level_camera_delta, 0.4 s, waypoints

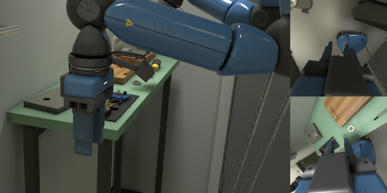R 10 240 1214, -46 88 -12, 65 43 63, 35. L -77 288 599, 0 100 0, 25 0 97, 40. Base. Camera 376, 2 32 95, 100 -6 0

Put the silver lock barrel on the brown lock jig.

R500501502500500500500 L500499501500500500500 B509397500
